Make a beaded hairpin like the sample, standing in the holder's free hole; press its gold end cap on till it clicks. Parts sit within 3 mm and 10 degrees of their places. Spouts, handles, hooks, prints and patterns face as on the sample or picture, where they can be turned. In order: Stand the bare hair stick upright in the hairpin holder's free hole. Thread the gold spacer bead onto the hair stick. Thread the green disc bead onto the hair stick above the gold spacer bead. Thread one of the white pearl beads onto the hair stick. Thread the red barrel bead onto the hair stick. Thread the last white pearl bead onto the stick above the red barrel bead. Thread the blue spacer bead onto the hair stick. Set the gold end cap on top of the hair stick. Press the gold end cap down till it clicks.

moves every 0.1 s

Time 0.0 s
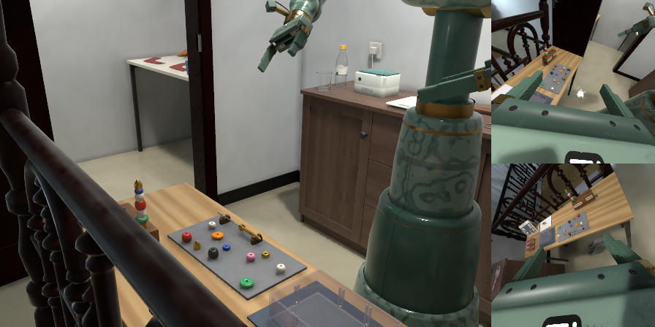C521 R518538531458557429442543569110e585463607 L568533411426537556561503579110e657482424

hold
B501499506
B505498521
B510496539
B513495552
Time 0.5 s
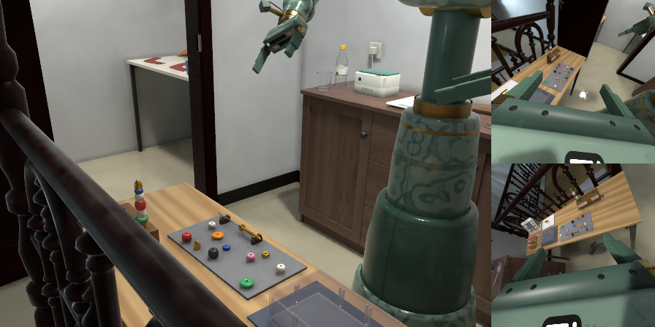C521 R514538523463557426437543565110e577463604 L573533407422537550555503583110e659482426

B514495557
B513495552
B510496539
B505498520
hold
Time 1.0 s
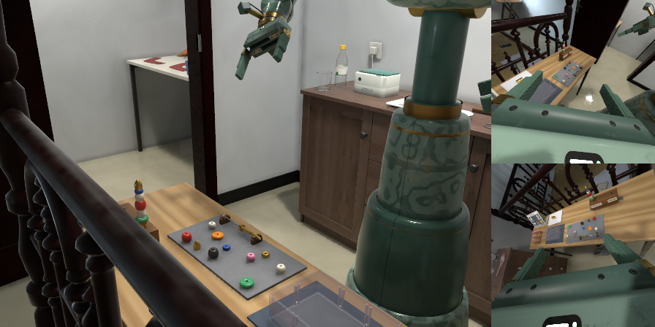C521 R506538507474557422429543555110e555463595 L580533400416537539543503590110e665482433

hold
hold
hold
hold
hold
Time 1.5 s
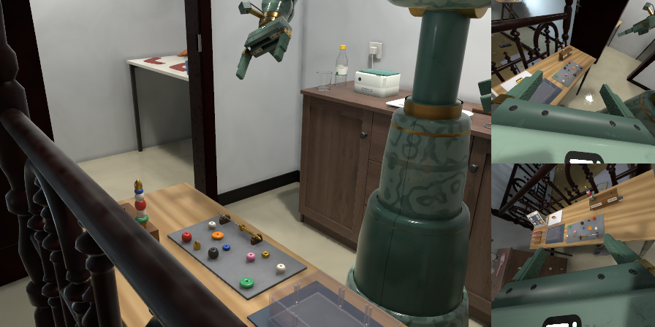C521 R507538507474557422429543555110e555463595 L580533400416537539543503590110e665482433

R501503500e499503500 L500503500e502502498
R501507500e498507501 L501507501e505505495
R500511500e498511501 L501511500e506509494
R499515500e498515501 L500515500e505513494
R500520500e498519500 L499520500e504517495
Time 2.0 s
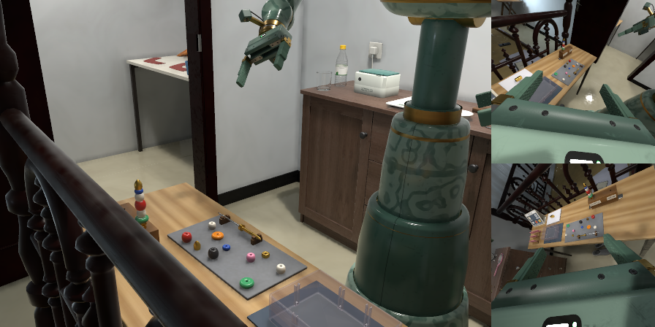C521 R507544507474557422429543555110e555467595 L580539401416537539543503590110e667485431

R500523501e500522499 L500523500e503519495
R500526501e503525497 L501526500e501520495
R500525500e502524497 L501525501e501520496
R500522500e500521499 L500522500e502519497
R500521500e499520501 L500520500e502519497
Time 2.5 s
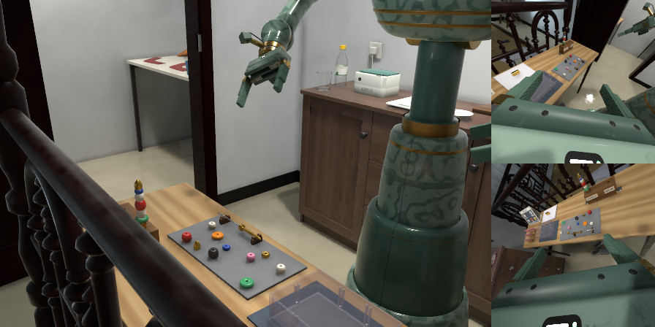C521 R507557507474557422429543555110e555479594 L581551401416537539543503590110e668496428

R500521501e499520501 L500520500e502520497
R500521501e499521501 L500521500e501520498
R501520500e498520501 L500520500e502520498
R501521500e499521500 L500521500e502520498
R500522500e500522499 L500522501e501520498
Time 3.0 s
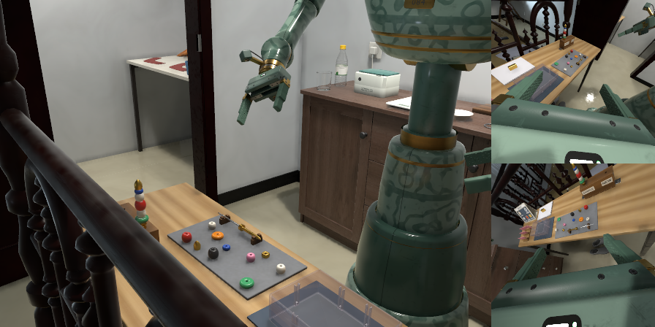C521 R507568507474557422429543555110e555490595 L580563401416537539543503590110e669506427

R500521500e500521500 L500522500e501520498
R500520500e498520501 L501520500e502520498
R500521500e499520500 L501521500e501520498
R500521500e500521500 L500521500e501520498
R500520500e499520501 L500520500e502520498
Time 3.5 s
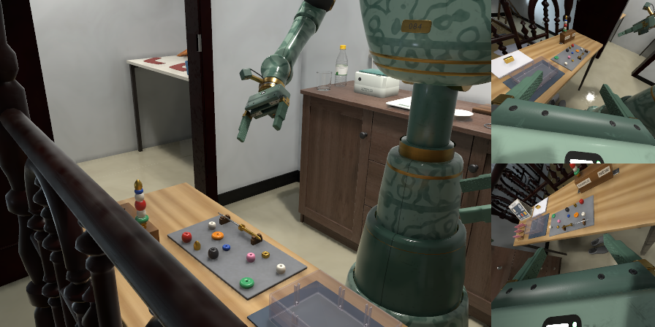C521 R507579507474557422429543555110e555502594 L581574401416537539543503590110e669517426

R500521501e500520501 L500520500e502520498
R500520501e500520500 L500520501e501520498
R500521500e500521500 L500521500e501520498
R500521500e499521500 L500521500e501520497
R501521500e500521500 L500521500e501520497
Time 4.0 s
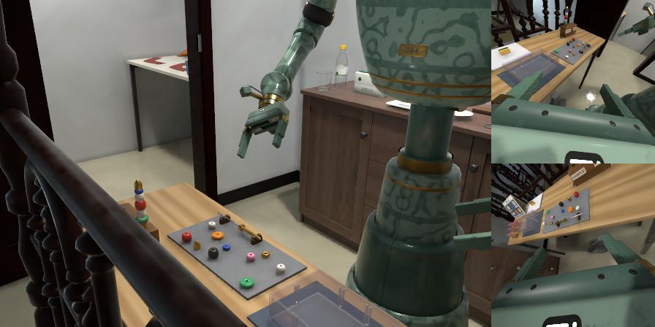C521 R507590507474557422429543555110e554512594 L581585401416537539543503590110e670527425

R501520500e500520500 L500520500e501520498
R500521500e500521499 L500521500e501520498
R500521500e500521499 L500521501e501520497
R500520500e500520500 L500520500501500500500e501520497
R500521500e500520500 L500520500e501520497
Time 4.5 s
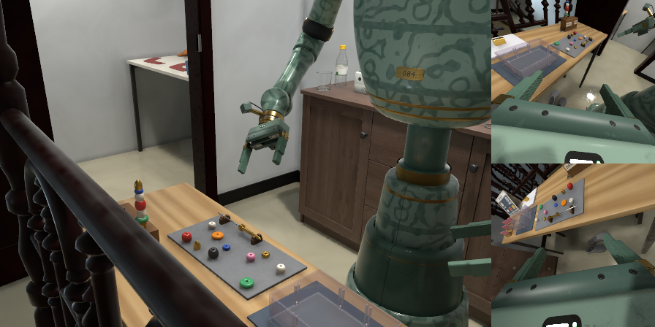C521 R507602507474557422429543555110e555523594 L581596401416537539543503590110e671538424

R500520500e499520500 L500520500e502520497
R500519500e499519501 L500519500e504519497
R500516500e496516503 L501516500e506518496
R500512500e496512503 L500512500e505514497
R500507500e499508501 L500508500e503508497
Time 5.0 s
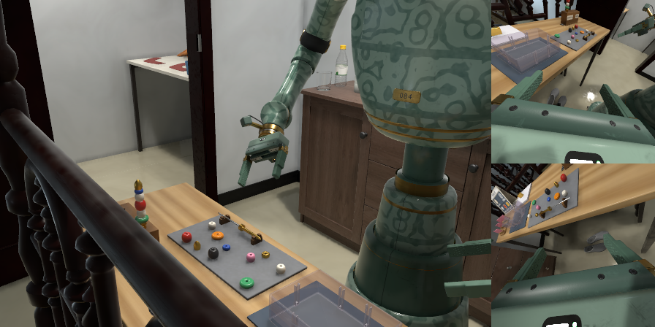C521 R507610507474557422429543555110e553532595 L581605400416537539543503590110e673547422

R500503500 Le501502498
hold
hold
hold
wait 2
R500499500 L500499500
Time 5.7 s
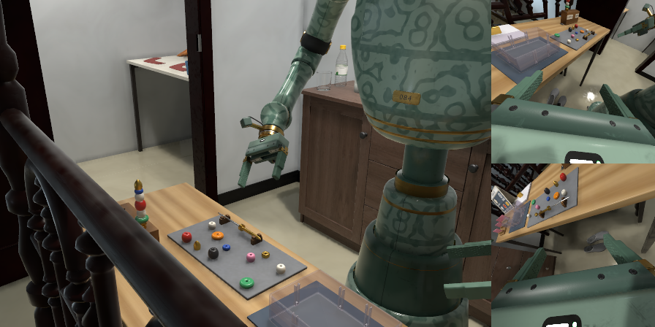C521 R507610507474557422429543555110e554533595 L581605400416537539543503590110e673548421

Re494500505 Le505504499
Re490500507 Le508507498
Re488501509 L500500501e510509497
R500499500e487500509 Le510509497
R500499500e485500509 Le510511496
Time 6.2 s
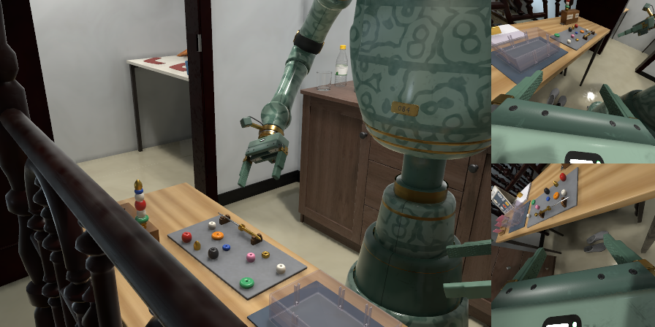C521 R507610507474557422429543555110e548533598 L581605400416537539543503590110e677551420

R499499500e483499509 Le511511495
Re482499508 L500499501e511512495
Re483499507 Le511512495
Re484499506 Le510512494
R500500500e486500505 L500499501e509512494
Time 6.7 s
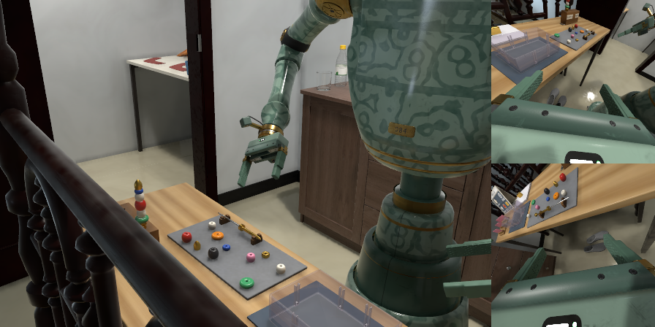C521 R507610507474557422429543555110e539532602 L581605400416537539543503590110e682557417

Re488500504 L500500501e508511494
Re490500503 Le507510494
R500500500500500501500e492501502 L500500500e506508494
Re495501502 Le505507495
L500500501
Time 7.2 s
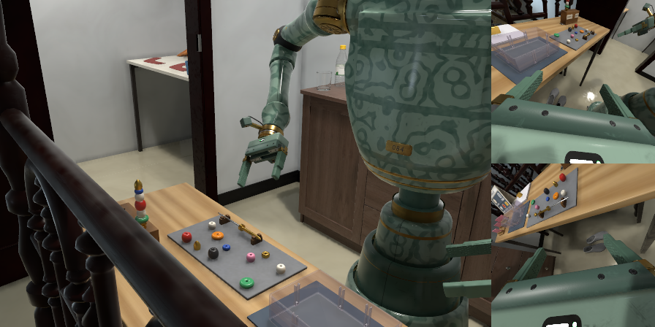C521 R507610507474557422429543555110e533532604 L581605400416537539543503590110e686562414

Re499502500 Le501504498
hold
hold
hold
hold
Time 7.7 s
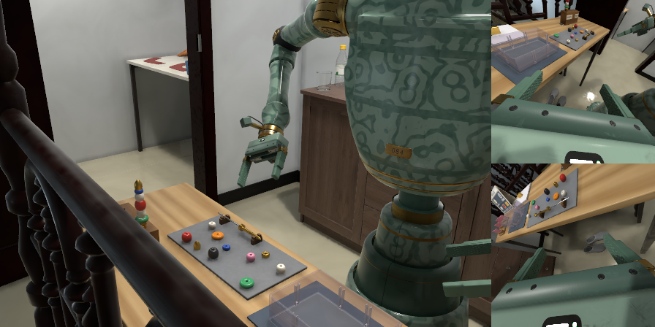C521 R507610507474557422429543555110e533532604 L581605400416537539543503590110e687563414

hold
R496499499499504499500 L500501500
R491496497498508498494
R484491495496515496500
R477488493494522495494
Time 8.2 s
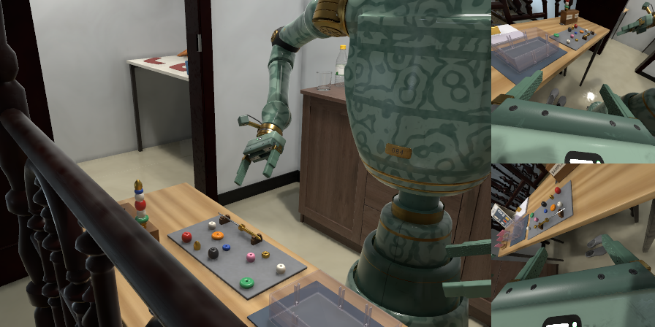C521 R502608505464555425440548564098e532533603 L580605401416537539543503590110e687563414

R474487493493527493500
R473487493493529491494
R474487493493529489500
R476489494494529488494
R479491494494528486500
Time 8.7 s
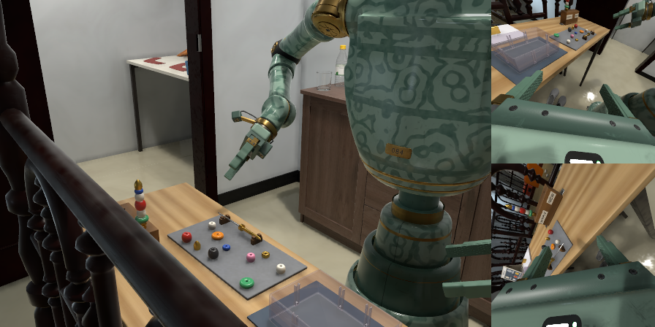C521 R488601502439557444489563576086e532542599 L580605401416537539543503590110e687563414

R482492492494527484493
R486494490494526482500
R490496488495524480494
R494497485495522477500
R498499481495520475492
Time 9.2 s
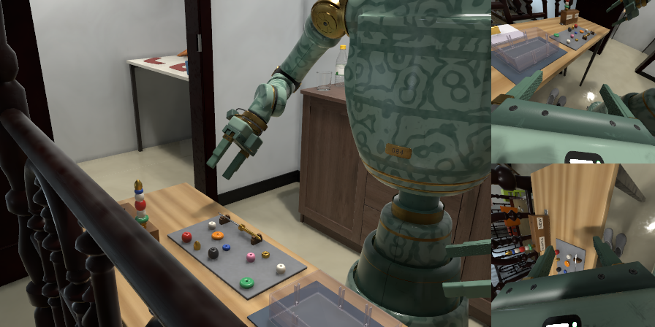C521 R482599495443574465545564563065e531560587 L581605401416537539543503590110e687563414

R502501477495516473500
R506503473496513471492
R509505469496509470500
R512506465496504469492
R516507463495499469500
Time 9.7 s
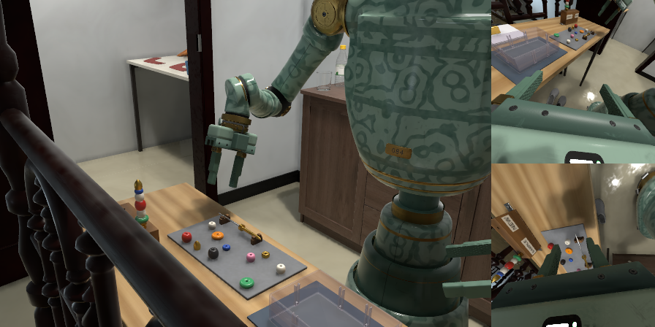C521 R486602479483593466581533548049e521572564 L581605400416537539543503590110e687563414

R518508463495495469493
R518510465495491471500
R516510468495489475500
R512507477495491483500
R508504487496494490500
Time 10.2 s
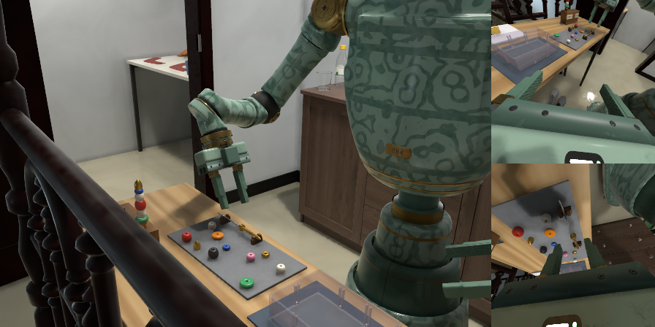C521 R494606464527588461580502559042e512572548 L580605400416537539543503590110e687563414

R505502495498497495500
R502501499500499498497
R500500500500500500500
R500500500
hold
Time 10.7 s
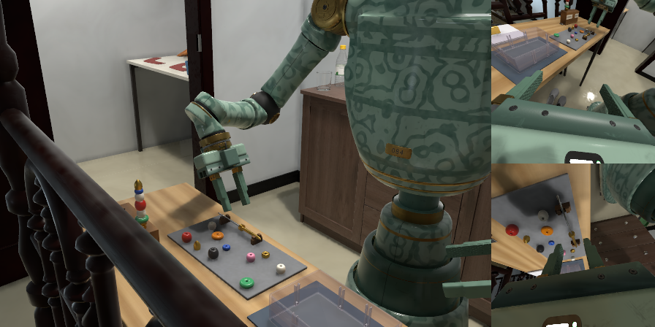C521 R495606463531587460579500561039e512572546 L581605400416537539543503590110e687563414

hold
R500504500500500500481
R500510500
R501517499499499500500e511509495
R501521498
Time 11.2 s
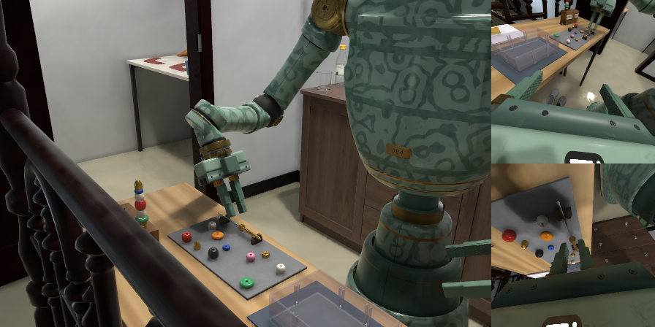C521 R495612462531586460579500562020e514574545 L580605401416537539543503590110e687563414

R501519499
R500515500500500501500
R500512500
R500510500500500500480
R500505500500500500500
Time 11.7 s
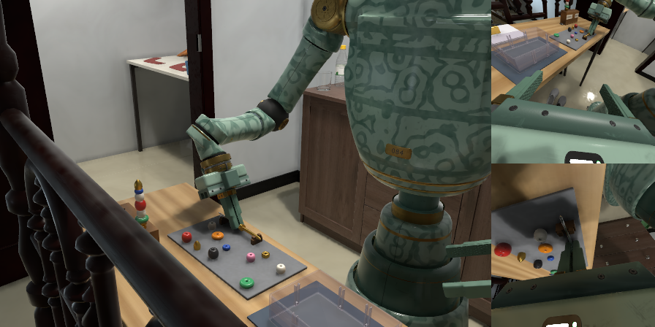C521 R495618462531586460579501562002e518576544 L581605400416537539543503590110e687563414

hold
R500502501
R500501501
R500496501
R499488501500499501500
R492477500499497507500
R485471500498494513500e490493502
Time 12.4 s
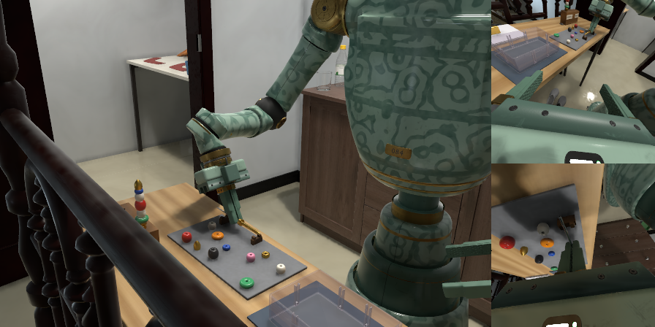C521 R494614462528587460578504563002e516575545 L580605400416537539543503590110e687563414

R478473500498490520500e492495501
R473479500497488524500
R471483500497487525500
R471483500497487525500
R473482500498487525500
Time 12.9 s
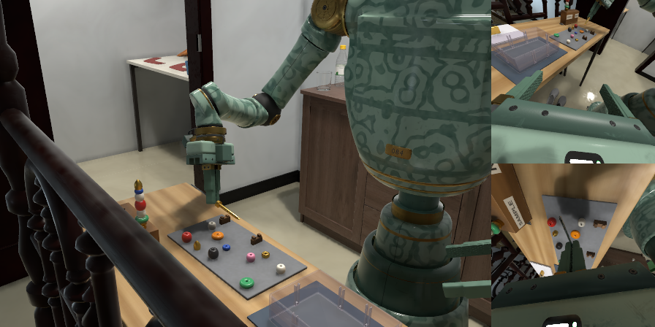C521 R480603462500591458554536576002e512573546 L580605400416537539543503590110e687563414

R474481500499486525500
R474481499499486525500
R474480499499485525500e498497506
R474481500500485525500e498497507
R475483500501485524500e497495508
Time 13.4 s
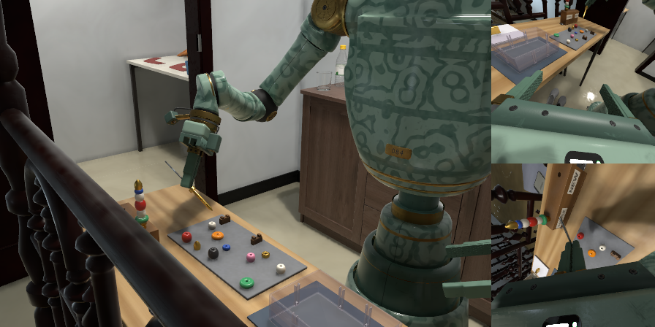C521 R466592462471583453511552585002e510571549 L581605400416537539543503590110e687563414

R475484500502484524500
R475484499502484524500
R474485499503484524500
R473486499503484523500
R470488500504483523500
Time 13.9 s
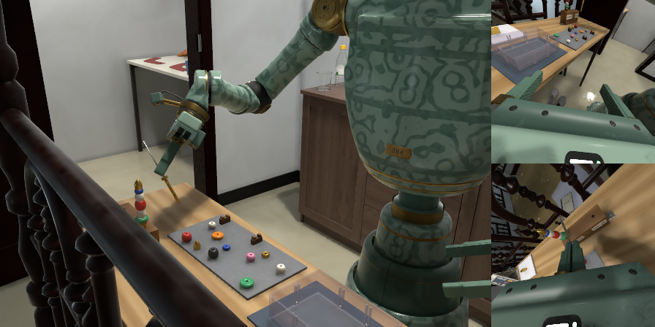C521 R452585461453569445465543583002e506566554 L581605400416537539543503590110e687563414

R468489500504483523500
R466490499505482522500
R466492499506483522500
R472498499505484521500e491489504
R480506499505486518500e496494503
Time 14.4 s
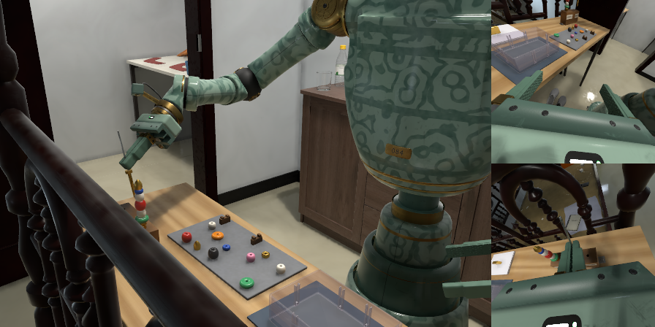C521 R436581460447554435429514569002e500558558 L580605400416537539543503590110e687563414

R490509499504489513500
R496508500502493509500
R500506501
hold
R501500500
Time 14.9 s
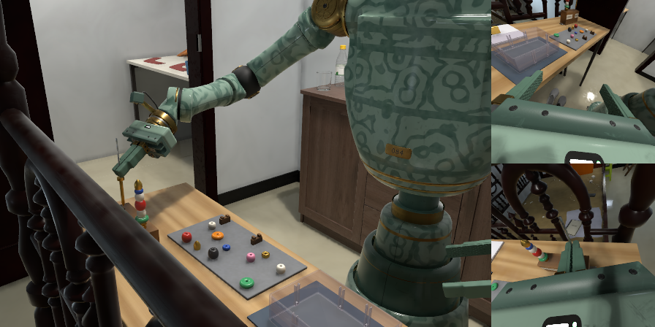C521 R433584460447549431421501561002e500557559 L580605400416537539543503590110e687563414

hold
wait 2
R500501500
R500503499501500501500
R501505499
R501505499
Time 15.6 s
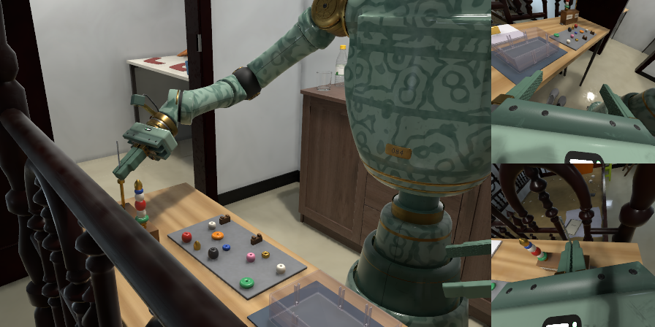C521 R433586459447549431421500561002e500557558 L580605400416537539543503590110e687563414

R500506500
R500506501
R500504501
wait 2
R501500500
hold
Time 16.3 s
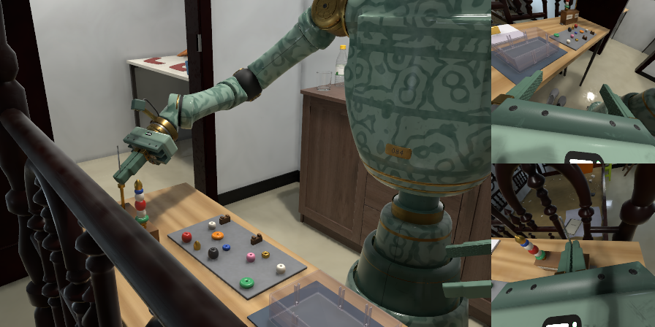C521 R433588459447549431421499561002e500558558 L580605400416537539543503590110e687563414

R501502500
R501507501
R501513501500500499500
R501519501e500501498
R501522500e499500498
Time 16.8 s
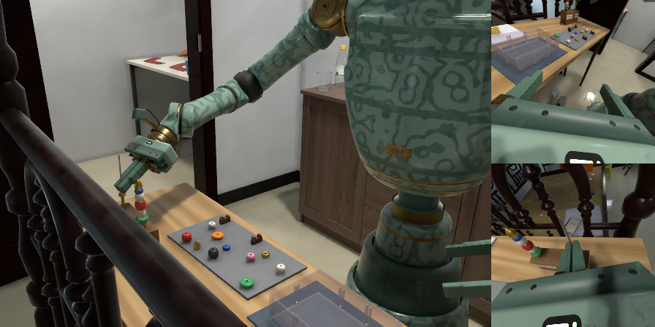C521 R433594459447549431421500561002e501559557 L580605400416537539543503590110e687563414

R501520501e499500498
R501517501e498499498
R501512501e497497499
R501507501501500499524
hold
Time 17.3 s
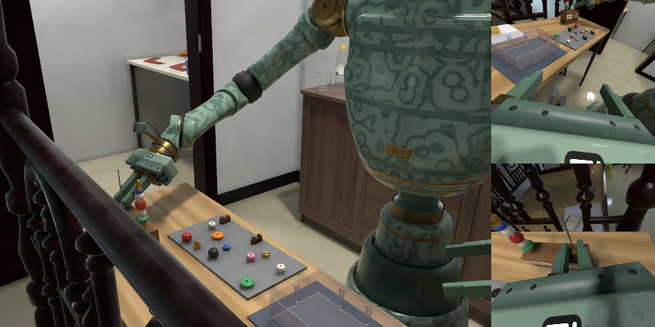C521 R433601459447549431421500561025e501559556 L580605400416537539543503590110e687563414

R501501501
hold
hold
hold
R504498505501500499500
R510496511502500498500
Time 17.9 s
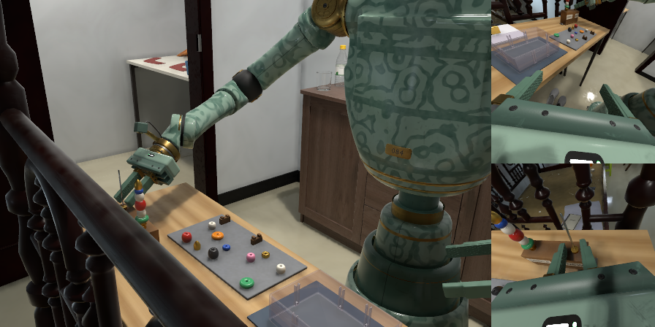C521 R434601460448551432421500561026e501559557 L580605400416537539543503590110e687563414

R521494517504500496500
R532494517507501494505
R543498503509501493500
R549501486509501492508e508513493
R551504475510501492500e508520480
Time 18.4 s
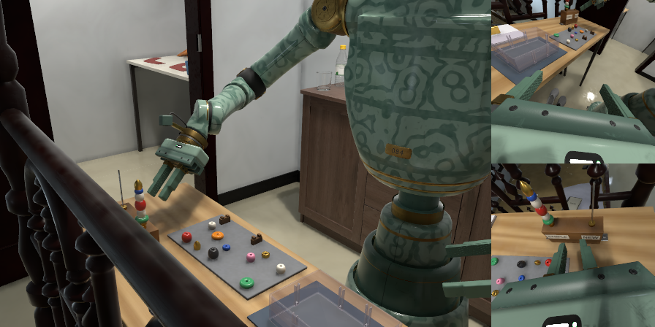C521 R454600462453565440422501562026e503559563 L581605401416537539543503590110e687563414

R552505473510501492511e507522472
R552505474510501492500e508521468
R552506475509500492500e510521465
R550507474509500492500e512521462
R551509474510501492500
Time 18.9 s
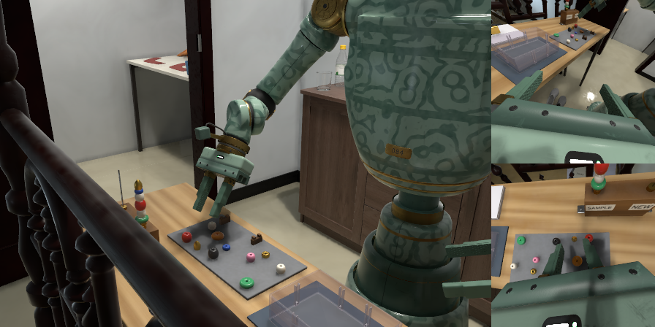C521 R481603448463580453423501564037e509570547 L580605401416537539543503590110e687563414

R550510475510501492500
R550510476510501493500
R547510478509501493500
R542509481508501494500e524511464
R530507486506500495500e519508474
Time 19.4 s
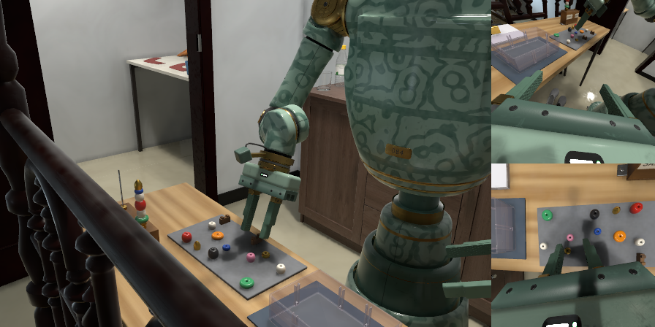C521 R505609437472591468424500565037e519578525 L581605400416537539543503590110e687563414

R519504492503500497500
R508501497
R503501499501500499500
R500500500
R500499500500500500500
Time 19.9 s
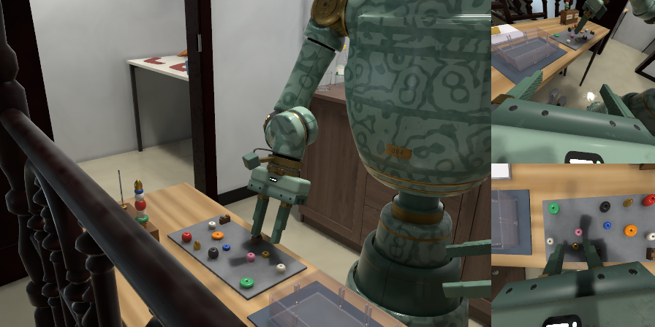C521 R508609435474592470424500565037e522579521 L581605400416537539543503590110e687563414

R500500501499500500496
R500507501
R500513502500500500495
R500517502
R500519502
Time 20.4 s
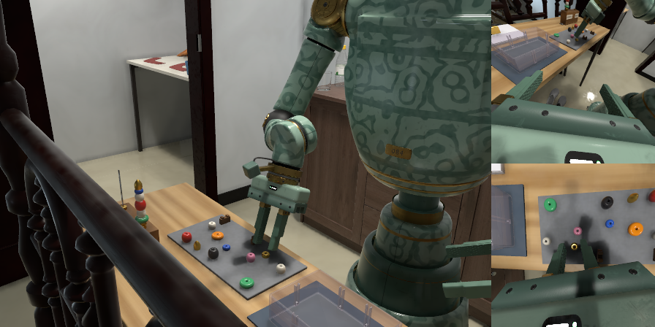C521 R508615436474592470424500566028e522579523 L581605400416537539543503590110e687563414

R500517501
R500512500
R500506500
hold
hold
R500500501501500500472
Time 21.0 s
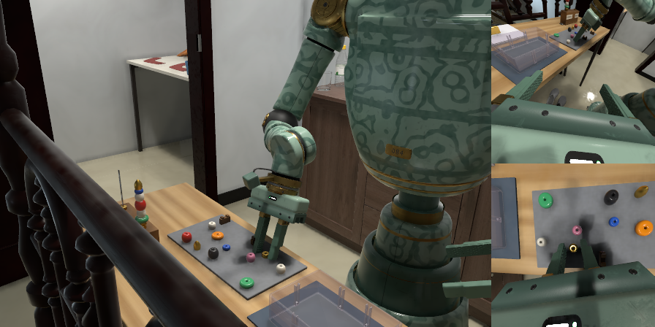C521 R508619436474592470424500565028e522579524 L581605400416537539543503590110e687563414

hold
R500500501500500500500
R500501500
R500499500
R500494500
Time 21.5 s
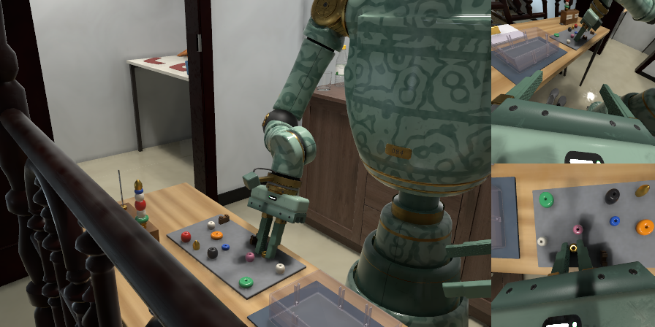C521 R508619436474592470424500565015e522579524 L581605401416537539543503590110e687563414

R499485500
R494473502
R487464506
R474464512500499500500e488493502
R462468517e482490508
